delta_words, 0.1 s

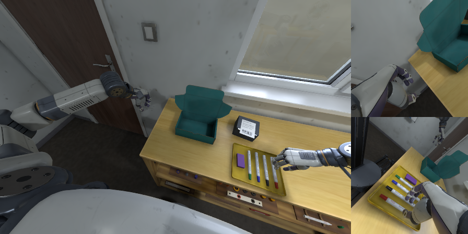R 495 567 182, -5 100 2, -94 -5 34, 23, tips 15 28 124, 24 66 126, 6 66 125, -10 40 66, -21 39 60. L -167 439 455, 0 100 0, -45 0 -89, 26, tips 15 -26 124, 23 -67 125, 6 -68 125, -10 -40 66, -22 -39 59. Base. Camera 629, 0 75 66, 100 0 0

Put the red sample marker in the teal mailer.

R left 1 down 7 near 1 tipaway 0t500500500m500500500r500500500l500500500 L right 0 close 1t500499500i500501500m500500500r500500500l500500500
